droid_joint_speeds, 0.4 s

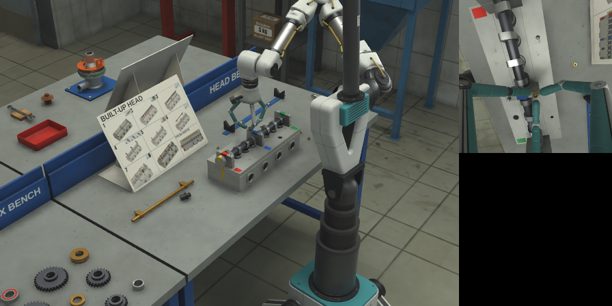R joints 134 17 -113 130 115 -61 135, 404 42 118, 0 0 -100, 81 -59 0, 19, tips 0 -16 167, 14 8 168, -13 9 168. Torso joints 278. Base. Camera -991 1597 1388, 58 -60 -54, -73 -69 -2

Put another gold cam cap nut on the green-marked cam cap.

[0.01, 0.13, 0.00, 0.01, 0.02, -0.07, -0.18, 0.90, 0.000, 0.003, 0.001, 0.001, 0.001, -0.002, 0.000, -0.003, -0.001, 0.000, 0.000, 0.000, 0.000]
